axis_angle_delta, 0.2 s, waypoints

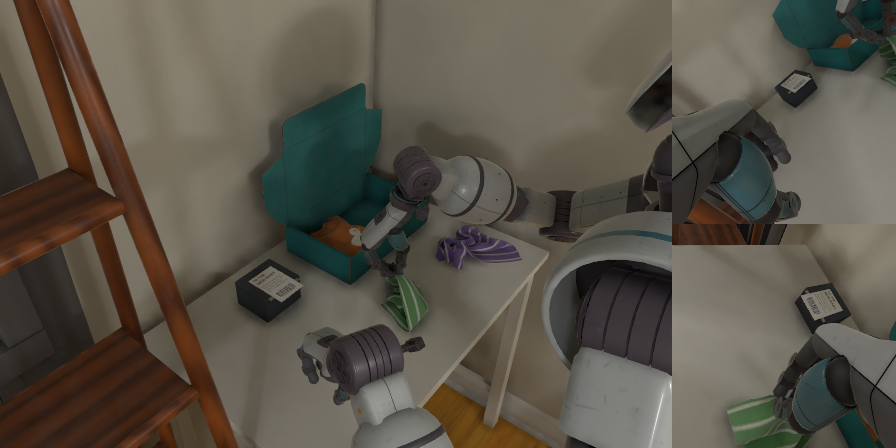R 579 -46 155, -27 -20 -94, 75 56 -34, 0, tips 23 51 151, 30 70 154, 6 69 153. L 467 297 166, 8 -3 -100, -97 24 -9, 39, tips 21 -28 153, 30 -88 155, 6 -88 154. Base. Camera 7 776 999, 55 -60 -58, -74 -67 -1

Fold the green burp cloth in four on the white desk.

right position: 0.0 0.3 1.4; rotation: 0.39 -0.74 -0.55 3.3; thumb: 0.1 1.7 -0.7; index: 0.0 -1.5 -0.6; middle: 0.1 -0.4 -0.2
left position: 0.3 -0.9 0.0; rotation: -0.92 0.35 0.19 4.0; gripper: 4.2; thumb: 0.0 0.1 0.0; index: 0.0 -0.1 0.0; middle: 0.0 -0.1 0.0
base: 0.0 0.0 0.0
